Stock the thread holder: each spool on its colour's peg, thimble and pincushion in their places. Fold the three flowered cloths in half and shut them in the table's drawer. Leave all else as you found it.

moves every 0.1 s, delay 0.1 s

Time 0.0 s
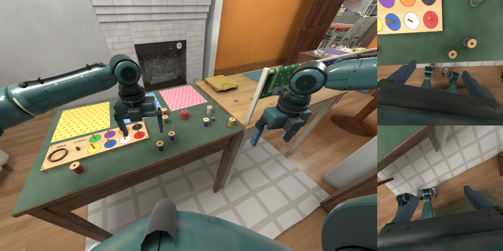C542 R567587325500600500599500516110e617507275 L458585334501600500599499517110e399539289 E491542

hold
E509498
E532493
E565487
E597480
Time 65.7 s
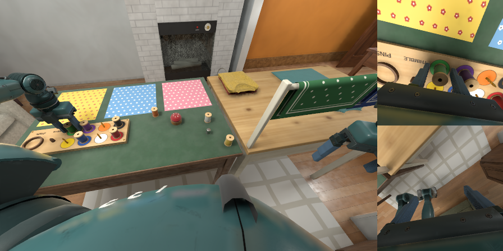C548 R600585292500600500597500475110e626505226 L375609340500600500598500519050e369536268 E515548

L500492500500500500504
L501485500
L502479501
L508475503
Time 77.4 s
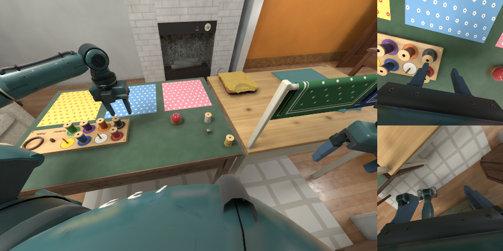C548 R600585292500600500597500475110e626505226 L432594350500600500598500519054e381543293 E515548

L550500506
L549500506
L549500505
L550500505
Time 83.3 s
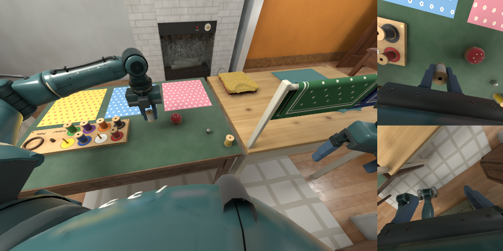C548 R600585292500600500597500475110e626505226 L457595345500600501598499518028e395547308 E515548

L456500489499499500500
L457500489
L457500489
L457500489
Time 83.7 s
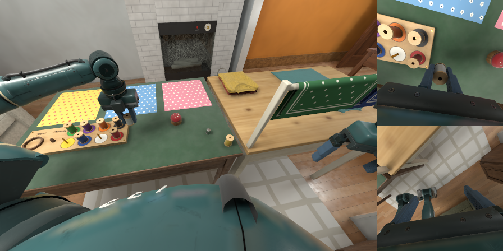C548 R600585292500600500597500475110e626505226 L438595339500600500598500519028e381544293 E515548

L457500489
L457501489
L459502490
L465505492
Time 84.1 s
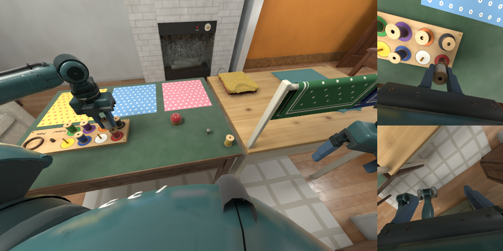C548 R600585292500600500597500475110e626505226 L419595334500600500598500519028e373539278 E515548

L473507493
L482508495
L490509498
L496508500
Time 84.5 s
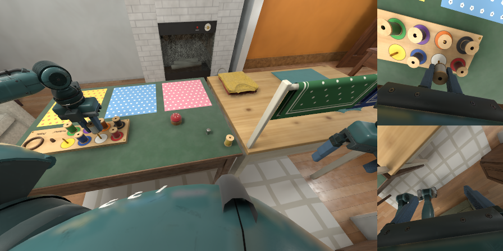C548 R600585292500600500597500475110e626505226 L409598331500600500598500519028e370536268 E515548

L499505500
hold
L501501500
hold
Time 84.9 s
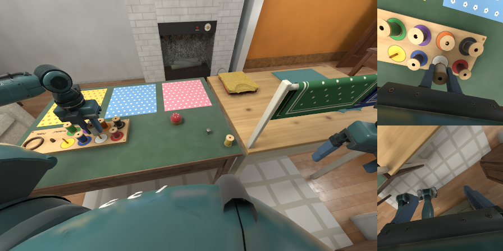C548 R600585292500600500597500475110e626505226 L408600331500600500598500519028e369536268 E515548

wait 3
L500500500
L500501500
L500503500
L500504500
L500504500
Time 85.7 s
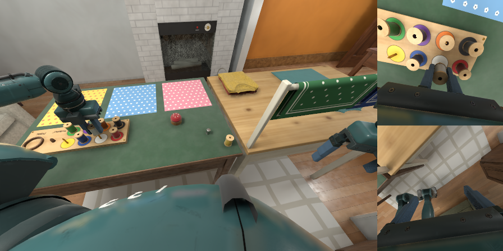C548 R600585292500600500597500475110e626505226 L408601331500600500598500519028e369536268 E515548

L500505500
L500505500
L500505500
L500505500
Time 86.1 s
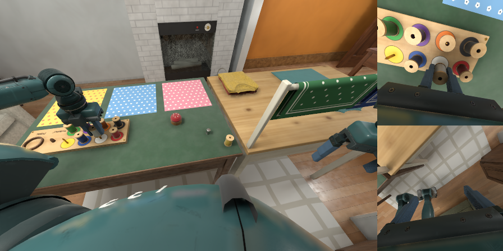C548 R600585292500600500597500475110e626505226 L408603331500600500598500519028e370536268 E515548

L500505500
L500505500
L500506500
L500506500
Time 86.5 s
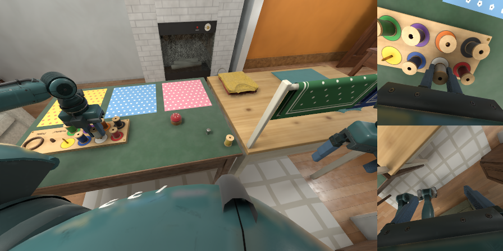C548 R600585292500600500597500475110e626505226 L408605331500600500598500519028e370537269 E515548

L500505500
L500504500
L500504500
L500504500
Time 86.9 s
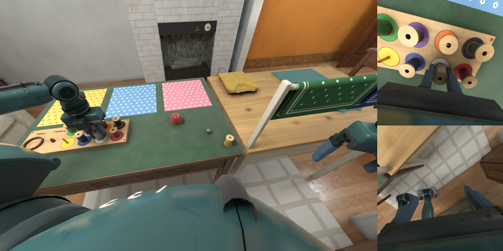C548 R600585292500600500597500475110e626505226 L408608331500600500598500519028e370537269 E515548

L500503500
L500502500
hold
hold
L500501500500500500522
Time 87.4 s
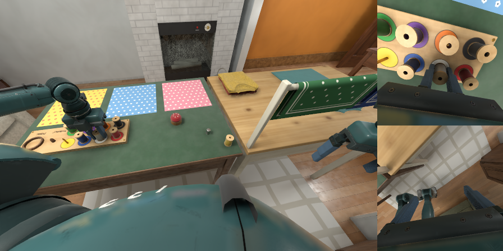C548 R600585292500600500597500475110e626505226 L408609331500600500598500519028e370537269 E515548

hold
hold
hold
hold
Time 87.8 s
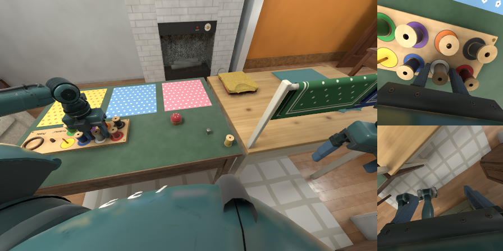C548 R600585292500600500597500475110e626505226 L408609331500600500598500519050e370537269 E515548

hold
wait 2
L500496500
L500492500500500500503
L501485500
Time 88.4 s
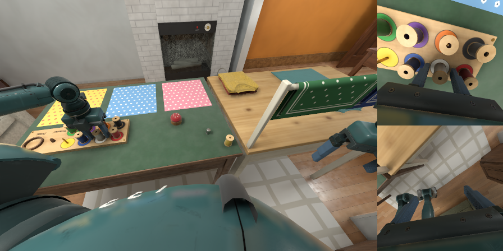C548 R600585292500600500597500475110e626505226 L408608331500600500598500519050e370537269 E515548

L503479500500500500506
L510475500500501500500
L517475500500502500500
L527480500500505499500
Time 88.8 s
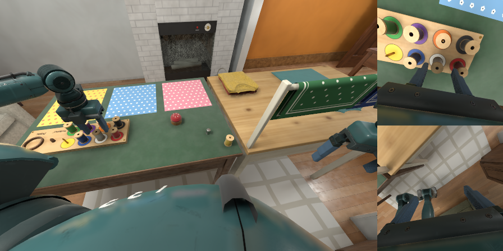C548 R600585292500600500597500475110e626505226 L411599331500600500598500518056e370536269 E515548

L534487500501508499500
L538493499502512499500
L539497499502514498500
L541500498502516498500
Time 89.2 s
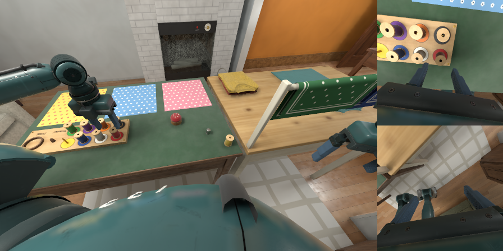C548 R600585292500600500597500475110e626505226 L426594331501600502600498504056e372539276 E515548

L541501498502516498500e512505526
L541501498503516498500
L540500499503516498500
L541501498502517498500
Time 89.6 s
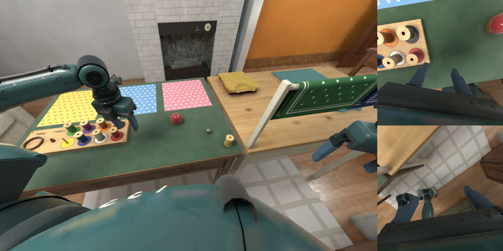C548 R600585292500600500597500475110e626505226 L444594331505600505598496479056e377542287 E515548

L540500498502516498500
L540500498503516498500
L540501498503517498500
L540501498502517498500
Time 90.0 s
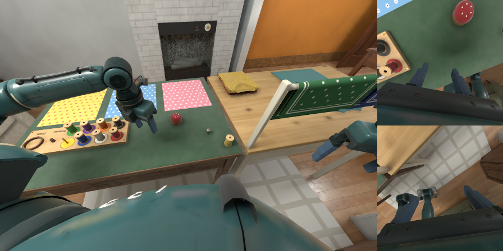C548 R600585292500600500597500475110e626505226 L462594330509599507589495456056e386546299 E515548

L541500498502516498500
L540500498503516497500e528503522
L540500498503516497500e530501521
L540500498502516498500
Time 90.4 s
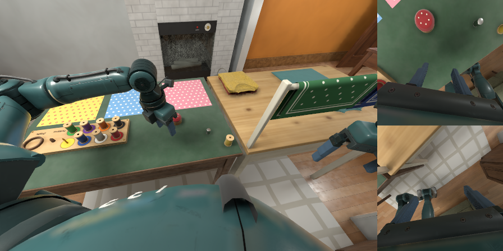C548 R600585292500600500597500475110e626505226 L480594329514599508575495434056e398548310 E515548

L541501498502516498500
L541501498503516498500
L540500498503516498500
L540500497503516498500
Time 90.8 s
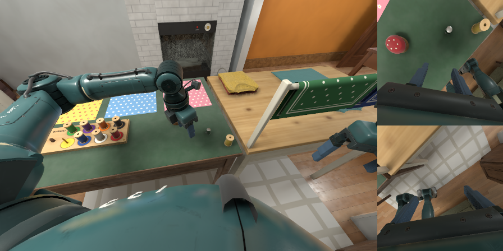C548 R600585292500600500597500475110e626505226 L498594329518598508557496418056e412550318 E515548

L540500497503516498500
L540500498502516498500
L540501498502516498500
L538502498502514498500e532500505
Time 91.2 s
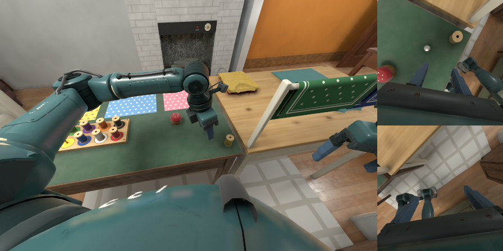C548 R600585292500600500597500475110e626505226 L516594328522597506535498406056e428551323 E515548

L535504499502511498500e529500503
L531507501502508498500e526500502
L526510502501505499500e523504500
L521510503e519505499
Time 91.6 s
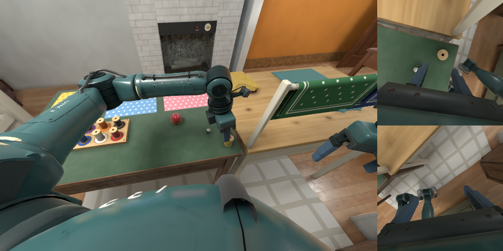C548 R600585292500600500597500475110e626504226 L531597328525597505520500402056e441551325 E515548

L517509503
L512507502
L507504501
L503502501
